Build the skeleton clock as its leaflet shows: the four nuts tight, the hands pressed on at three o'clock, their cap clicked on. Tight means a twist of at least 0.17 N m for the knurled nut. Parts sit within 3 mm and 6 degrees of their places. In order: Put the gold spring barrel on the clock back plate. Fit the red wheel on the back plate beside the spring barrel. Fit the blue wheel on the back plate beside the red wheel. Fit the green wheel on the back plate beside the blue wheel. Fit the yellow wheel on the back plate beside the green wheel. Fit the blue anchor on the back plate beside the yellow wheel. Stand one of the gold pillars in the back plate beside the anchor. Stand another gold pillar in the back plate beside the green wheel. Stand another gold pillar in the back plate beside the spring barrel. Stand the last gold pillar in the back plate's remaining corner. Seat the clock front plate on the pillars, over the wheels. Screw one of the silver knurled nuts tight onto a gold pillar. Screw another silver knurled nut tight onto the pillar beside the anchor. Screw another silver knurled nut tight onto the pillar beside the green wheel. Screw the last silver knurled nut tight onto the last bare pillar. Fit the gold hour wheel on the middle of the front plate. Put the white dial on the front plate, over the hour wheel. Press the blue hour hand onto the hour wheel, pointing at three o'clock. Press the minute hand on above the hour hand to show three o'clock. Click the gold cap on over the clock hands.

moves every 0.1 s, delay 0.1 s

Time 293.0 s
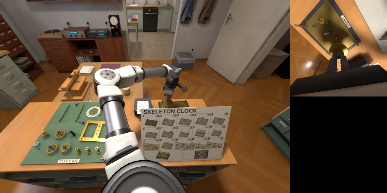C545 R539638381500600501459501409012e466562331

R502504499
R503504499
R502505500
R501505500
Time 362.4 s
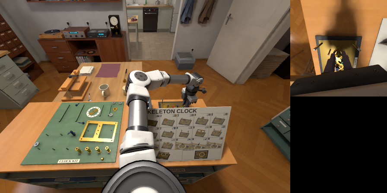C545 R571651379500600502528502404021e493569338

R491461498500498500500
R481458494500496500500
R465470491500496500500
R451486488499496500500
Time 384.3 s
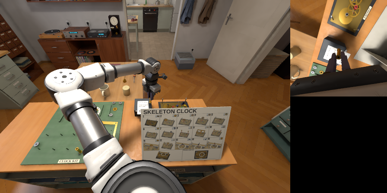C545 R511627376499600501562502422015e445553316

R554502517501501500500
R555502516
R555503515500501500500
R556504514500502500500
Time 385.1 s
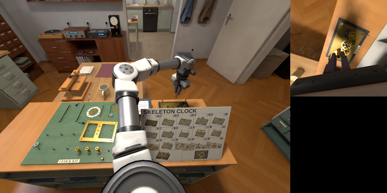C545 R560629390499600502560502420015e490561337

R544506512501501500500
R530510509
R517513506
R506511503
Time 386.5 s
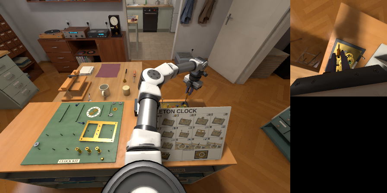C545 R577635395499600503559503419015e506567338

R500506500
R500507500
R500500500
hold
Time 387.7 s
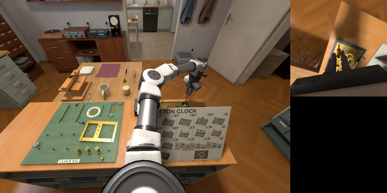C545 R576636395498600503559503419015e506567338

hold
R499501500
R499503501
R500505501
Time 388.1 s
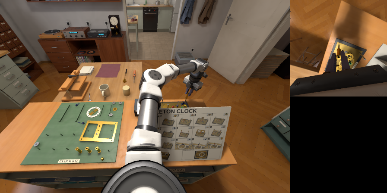C545 R577637395498600503559504419015e507567338

R500506500
R500506500
R500505500
R500506500
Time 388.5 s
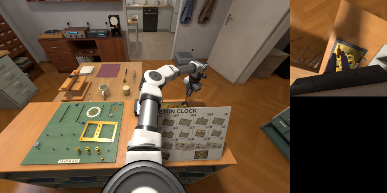C545 R577639395498600503559504419015e507569338

R500508500
R500500501
hold
R500494500
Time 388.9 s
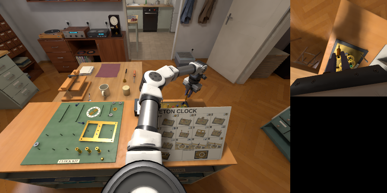C545 R577639395498600503559503419015e508569338

hold
hold
hold
hold
R501500500501500498500
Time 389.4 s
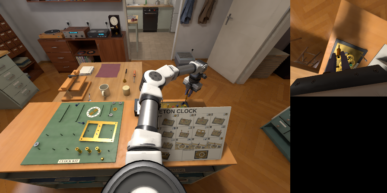C545 R577639395498600503559504419015e507569338

R502500500501500497500
hold
R501500500
R500502500
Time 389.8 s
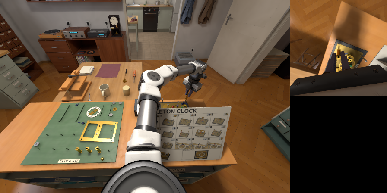C545 R577639395500600504559503419015e506569338

R500503500
R500504500
R500503500
R500502500
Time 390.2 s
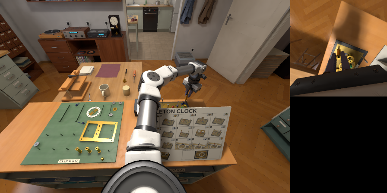C545 R577640395500600504559503419015e506569338

hold
hold
R500507500
R500515500
R500521501
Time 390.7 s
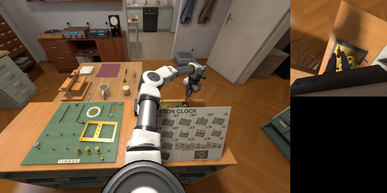C545 R577641395500600504559503419015e506570338

R500521501
R500518500
R500514500
R500509500
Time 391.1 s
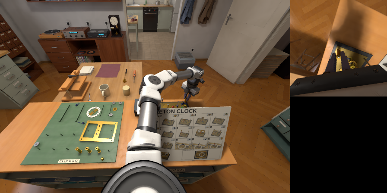C545 R577649395500600504559503419015e507574338

R500504501
R500502500
hold
hold
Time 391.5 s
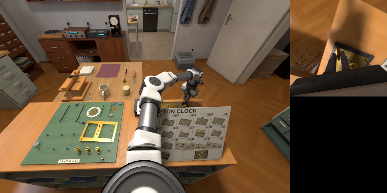C545 R577652395500600504559503419015e507576338

R500500500
hold
hold
hold
R500501500500500500510
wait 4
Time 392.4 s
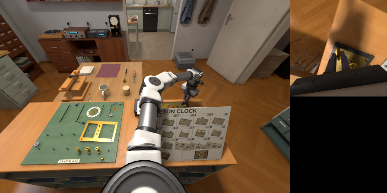C545 R577652395500600504559503419022e507575338

hold
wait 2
R500487500500500500503
R497474499
R488462494500498500500
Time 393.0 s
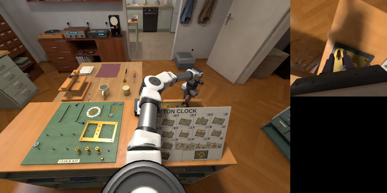C545 R577649395500600504559503419028e506573338

R476461488499496500500
R462470483499494500500
R453483479499494500500
R448494477499494500500
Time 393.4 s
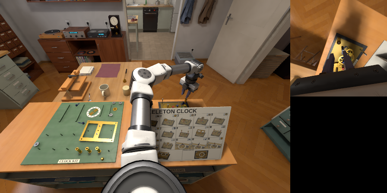C545 R565635390500600504564503423028e489563337

R447498476499494500500
R446500476499494500500
R447500476499494500500
R447500476499494500500
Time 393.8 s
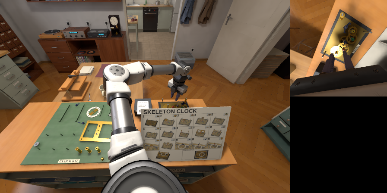C545 R546634381500600503569502428028e471559332

R447500476499494500500
R447500476499494500500
R447500476499495500500
R447500477499495500500
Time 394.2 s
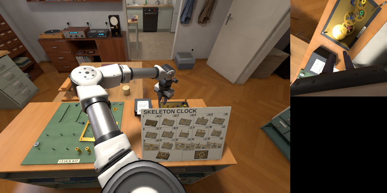C545 R525634371500600503575502434028e451555321

R447500477499494500500
R447501476499494500500
R448500476499494500500
R448500476499494500500
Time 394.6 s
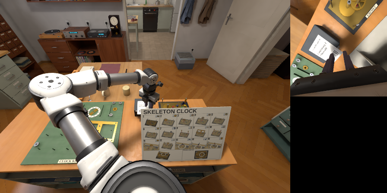C545 R503635361500600502580501440028e435552306

R449500476500494501500
R449500474500495501500
R449500473499495500500
R450500472499494500500
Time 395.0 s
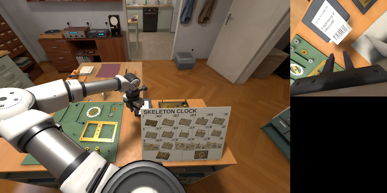C545 R481635351500600502585501447028e423549287

R451500470499494500500
R453500468499494500500
R455500466500494500500e486512443
R458500462500494500500e489515440
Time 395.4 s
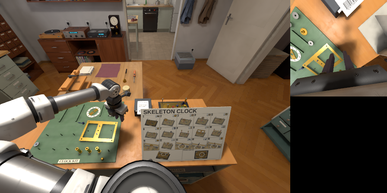C545 R461634338500600501589500454028e416548265

R461500458499495500500e496507441
R466500455499495500500e503498442
R470502453499494500500
R475508457500494500500
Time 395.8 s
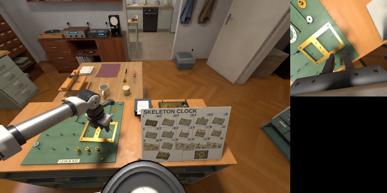C545 R445635321500600501592500461028e413552240

R480514464500495500500
R488519478499497500500
R494519489499498501500
R498514497
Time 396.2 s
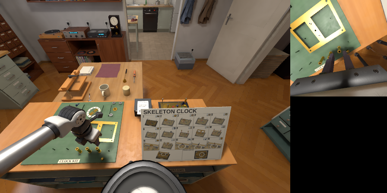C545 R436640307501600500595500467028e416553223

R499507499500499500500
hold
hold
hold
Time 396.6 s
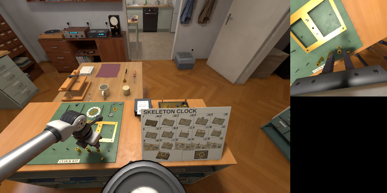C545 R436643306500600500595500469028e416555223

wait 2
R501511499
R502522498499500501500
R502524498
R501519499
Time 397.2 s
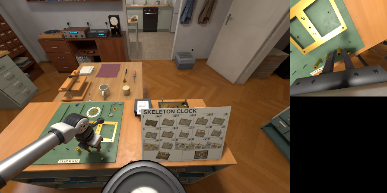C545 R436649305499600499595500469028e415557224

R500510499
R500503500
hold
hold
R500500500500500500472
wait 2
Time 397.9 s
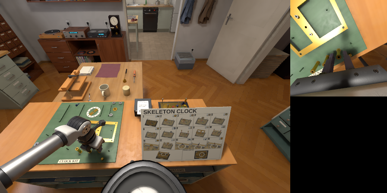C545 R436653305499600499595500469028e414559225

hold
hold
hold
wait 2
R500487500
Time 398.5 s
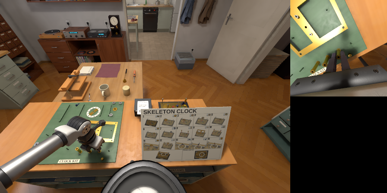C545 R436653305499600499595500469014e414559225

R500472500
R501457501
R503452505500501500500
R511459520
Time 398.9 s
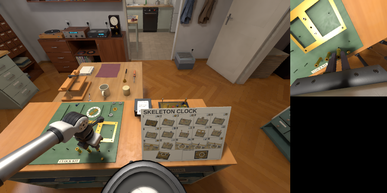C545 R436643305499600499595501469015e416553223

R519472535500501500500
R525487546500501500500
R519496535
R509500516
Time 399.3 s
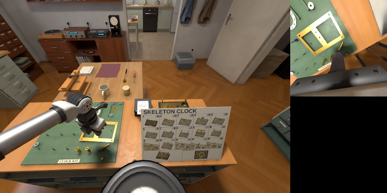C545 R444630320499600500594501467000e415547240

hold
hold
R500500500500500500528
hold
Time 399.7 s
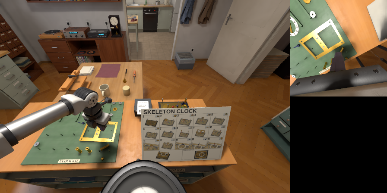C545 R445630322499600500595501467000e415547241

hold
hold
hold
hold
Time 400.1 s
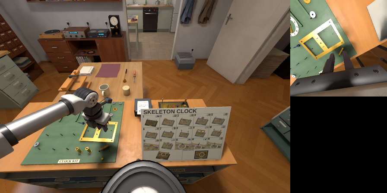C545 R445630322499600500595501467028e415547241

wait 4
R503496493495505502497e498504504
R506495486490511504500e497506510
R508507483486517507500e497504524
R506522483483520509500
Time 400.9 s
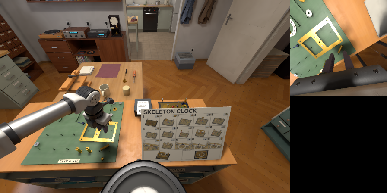C545 R447629319496600493592501461028e414548242

R503531487482522511500
R499533491482523513500
R497533495484522514500
R497530497486520514500
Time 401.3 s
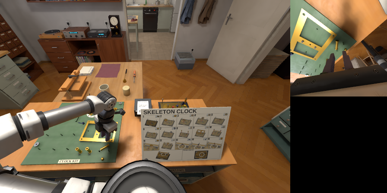C545 R448640313476593473576501435025e415549261

R497524498490516511500
R497517499493512508500
R499510500497506505500
R500505500499502502500
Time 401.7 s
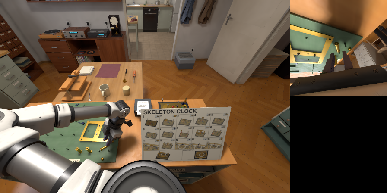C545 R446650312455583467558500419025e418553279

hold
hold
hold
hold
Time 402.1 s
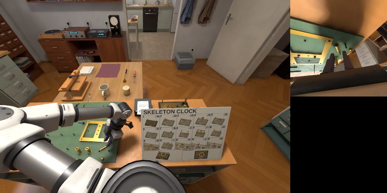C545 R446652312453582467557500418025e419554281

hold
R497507499501501498500
R493514497502502497500
R491518495502502497500
R491517494
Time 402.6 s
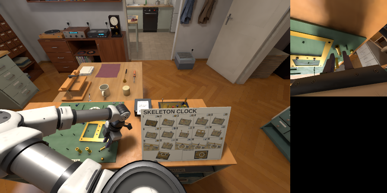C545 R444655312454583470555500417025e417556279

R493514495
R495510497
R497505498
hold
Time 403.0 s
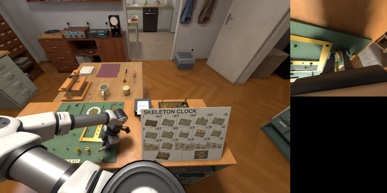C545 R442660310455584470555500416025e416558276

R500500500
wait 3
R500500500500500500475
hold
hold
